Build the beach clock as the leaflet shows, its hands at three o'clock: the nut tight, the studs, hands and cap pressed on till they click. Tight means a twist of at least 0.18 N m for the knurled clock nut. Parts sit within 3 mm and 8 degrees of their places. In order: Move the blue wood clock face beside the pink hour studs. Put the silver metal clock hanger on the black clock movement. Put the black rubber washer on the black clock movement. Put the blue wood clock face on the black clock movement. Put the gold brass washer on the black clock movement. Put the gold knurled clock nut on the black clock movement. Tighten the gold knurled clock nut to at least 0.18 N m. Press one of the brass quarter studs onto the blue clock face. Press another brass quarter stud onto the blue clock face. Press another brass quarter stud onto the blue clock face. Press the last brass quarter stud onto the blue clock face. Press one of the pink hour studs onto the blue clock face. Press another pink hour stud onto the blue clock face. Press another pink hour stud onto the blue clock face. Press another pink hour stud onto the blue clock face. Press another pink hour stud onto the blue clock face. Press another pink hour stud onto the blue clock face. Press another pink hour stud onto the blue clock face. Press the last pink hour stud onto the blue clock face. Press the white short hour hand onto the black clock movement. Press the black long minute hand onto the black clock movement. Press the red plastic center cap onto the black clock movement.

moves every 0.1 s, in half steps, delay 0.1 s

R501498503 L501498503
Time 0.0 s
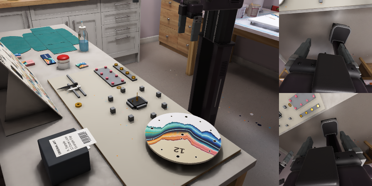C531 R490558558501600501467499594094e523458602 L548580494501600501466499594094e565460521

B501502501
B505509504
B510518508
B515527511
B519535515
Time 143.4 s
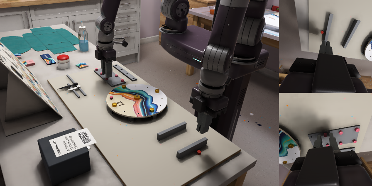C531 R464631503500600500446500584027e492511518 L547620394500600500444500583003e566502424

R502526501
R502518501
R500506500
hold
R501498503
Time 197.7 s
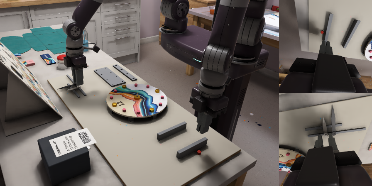C531 R435631483500600500441500581022e480526508 L547620394500600500444500583003e566502424

hold
hold
R501502503499502502500
R501506503499506502500
R498506504500506500500
R498504504500504500500
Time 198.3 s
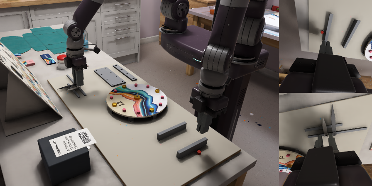C531 R435632483500600500444500583022e480527508 L547620394500600500444500583003e566502424

hold
R502498501500502500500
R502498501
hold
R501500503
R502510501
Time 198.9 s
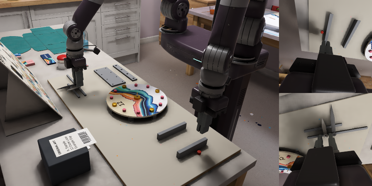C531 R435632483500600500445500584022e480527508 L547620394500600500444500583003e566502424

R503518499500502500500
R503514499
R502506501500500500486
hold
hold
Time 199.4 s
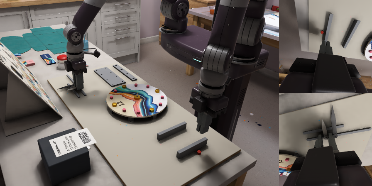C531 R435635483500600500446500584015e479529507 L547620394500600500444500583003e566502424

hold
R502496501
R502484501
R507472499497504501500
R525472491498518499500
R546476482500534500500
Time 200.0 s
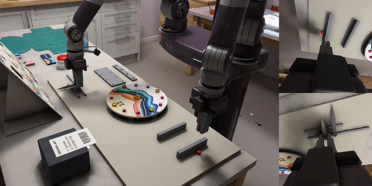C531 R436632482500600499449500586015e481525508 L547620394500600500444500583003e566502424

R571476471500550500500
R590474461499564497500
R599474459499570497500
R599476459499570497500
R599480461499570497500
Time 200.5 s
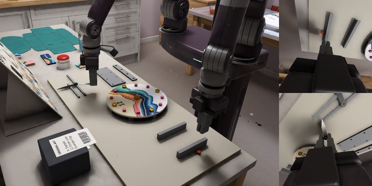C531 R461624472499600500508500600015e496514502 L547620394500600500444500583003e566502424

R599480459499570497500
R599482459497572497500
R599482459497570497500
R594484461499566497500
R584488465499560497500
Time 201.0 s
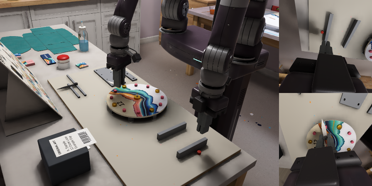C531 R485620461499600500564501577015e512508497 L547620394500600500444500583003e566502424

R565494475499546497500
R544500483499532497500
R523508492499516497500
R507514499
R502510501
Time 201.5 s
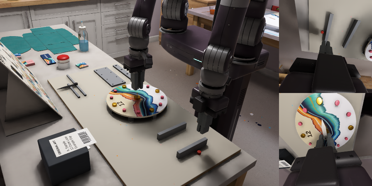C531 R498620456500600500585500553015e517508494 L547620394500600500444500583003e566502424

hold
R501500503499500502500
hold
R501498503
hold
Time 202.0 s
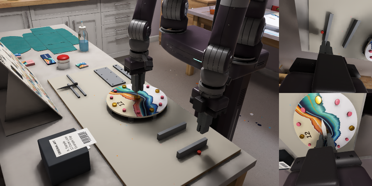C531 R498622456500600500585500553015e517508494 L547620394500600500444500583003e566502424

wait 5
R498500504
R499502502
R499504502
R501502503
R501502503
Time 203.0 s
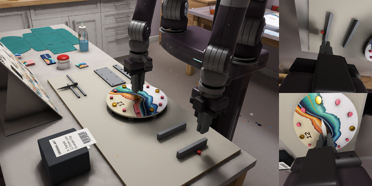C531 R498622456500600500585500553015e516509494 L547620394500600500444500583003e566502423

R501502503
hold
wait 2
R501500503
R499502502
R499506502
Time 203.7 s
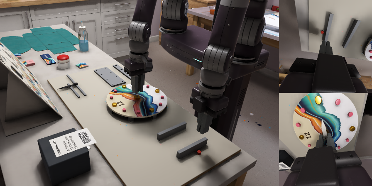C531 R498623456500600500585500553015e516509493 L547620394500600500444500583003e566502423

R501508503
R501508503
R501508503
R501510503
R501510503
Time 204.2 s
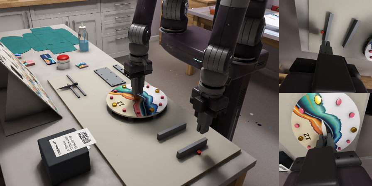C531 R498626456500600500585500553015e516511492 L547620394500600500444500583003e566502424

R499508502
R499508502
R501510503
R501508503
R501506503
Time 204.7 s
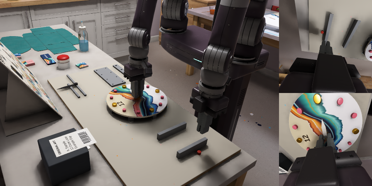C531 R498628456500600500585500553015e515513491 L547620394500600500444500583003e566502423

hold
hold
R501502503
R501498503501500498515
hold
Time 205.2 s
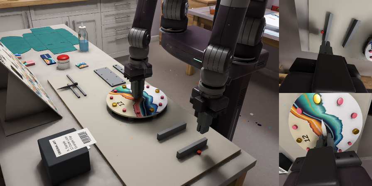C531 R498628456500600500585500553017e515513491 L547620394500600500444500583003e566502423

hold
hold
R501494503
R501482503
R498470504
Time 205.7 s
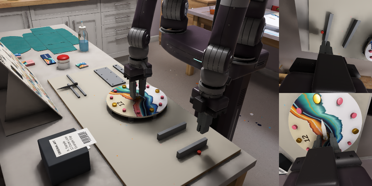C531 R498628456500600501585499553030e515512492 L547620394500600500444500583003e566502424

R491466507498494499500
R482470512500486500500
R456482523499470502500
R431494536499454502500
R415502547502442501500
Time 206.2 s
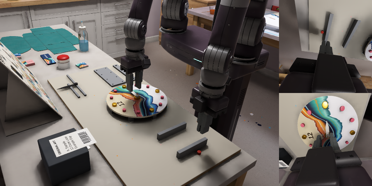C531 R491621459500600499574500567030e511508497 L547620394500600500444500583003e566502423

R408504550502436501500
R403506551501434503500
R403508551501434503500
R405508551501434503500
R405508551501434503500
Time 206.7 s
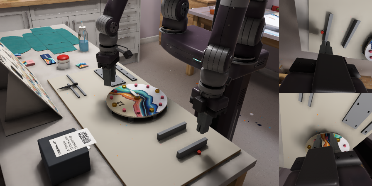C531 R465623472501600500522500598030e496513504 L547620394500600500444500583003e566502424

R405510551501436503500
R404508549501436503500
R409508547501438503500
R417508543501442503500
R436512534501456503500
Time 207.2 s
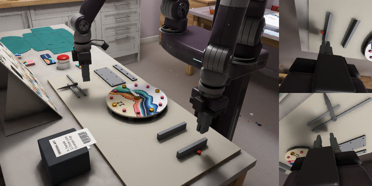C531 R439625485501600499462501593030e482521511 L547620394500600500444500583003e566502424

R458516524501470503500
R478518512501484503500
R494520504
R501514503
hold
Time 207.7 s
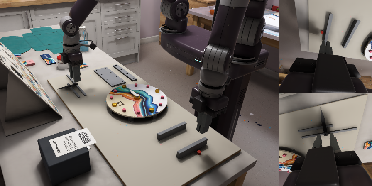C531 R431630489501600500445500584030e478527512 L547620394500600500444500583003e566502424

hold
hold
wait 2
R503500499
hold
R502498501
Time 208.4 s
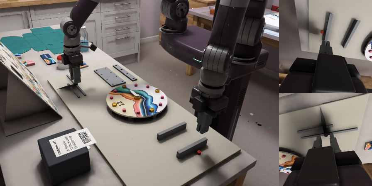C531 R431631489500600500445500584030e478527512 L547620394500600500444500583003e566502424

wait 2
R498514504
R498528506
R498522504
R499508502
hold
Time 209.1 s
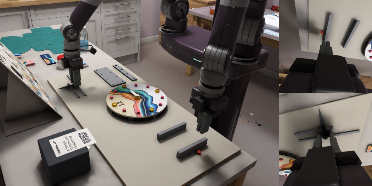C531 R431635490501600500445500584030e476530511 L547620394500600500444500583003e566502424

hold
R502498501499500502479
hold
hold
hold
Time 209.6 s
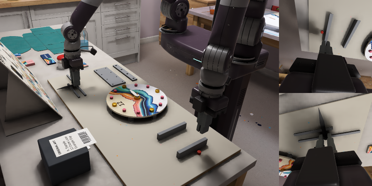C531 R431635490500600500445500584015e477530511 L547620394500600500444500583003e566502424

R502496501
R502486501500500500493
R507474499
R521472491
R540478482
R562478470
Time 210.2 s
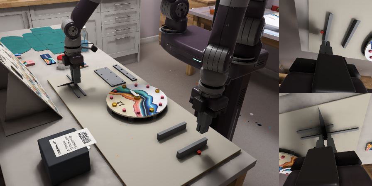C531 R434631488499600500445500584015e480524511 L547620394500600500444500583003e566502424

R581476462
R589476457
R589478457499502497500
R591480458
R592480456
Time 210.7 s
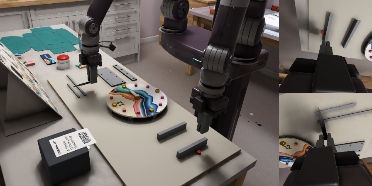C531 R456625477499600500446500584015e494514505 L547620394500600500444500583003e566502424

R592480456
R592482456
R592484456
R591486458499502497500
R586488460
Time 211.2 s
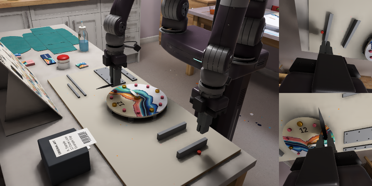C531 R481620464499600500446499584015e509508499 L547620394500600500444500583003e566502424

R578492463
R562496471
R543500481
R522508490
R507514499
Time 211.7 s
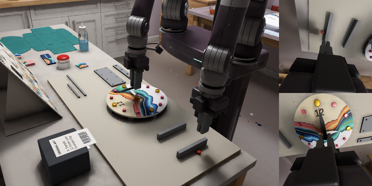C531 R497619456499600500447500585015e517507495 L547620394500600500444500583003e566502424

R501510503
R501504503
hold
hold
hold
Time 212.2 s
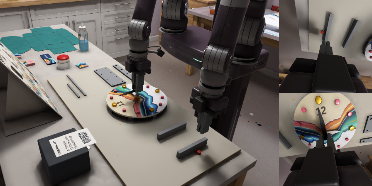C531 R498621456500600500447500585015e517508494 L547620394500600500444500583003e566502424

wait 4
R499500502500502500500
R499502502
R501502503500502500500
R501502503
R501502503
R501502503
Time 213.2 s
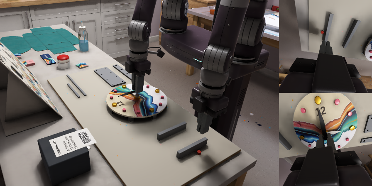C531 R498622456500600500448500586015e516509494 L547620394500600500444500583003e566502423

hold
R499500502
hold
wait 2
R501500503
R499502502
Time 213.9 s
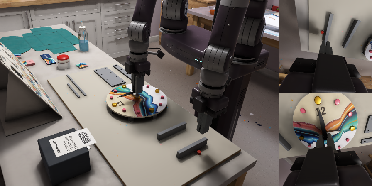C531 R498623456500600500448500586015e516509494 L547620394500600500444500583003e566502423

R499504502
R499508502
R501508503
R501508503
R501508503
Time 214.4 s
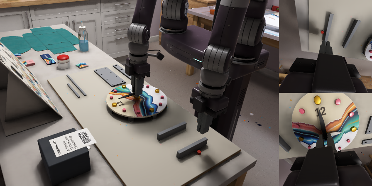C531 R498625456500600500448500586015e516511492 L547620394500600500444500583003e566502423

R501508503
R501510503
R501508503
R499506502
hold
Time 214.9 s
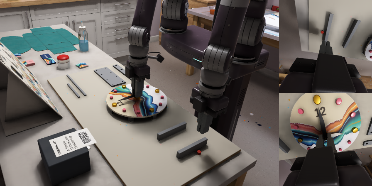C531 R498627456500600500448500586015e515512492 L547620394500600500444500583003e566502423

R499498502
hold
hold
hold
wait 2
L500500500500488500525
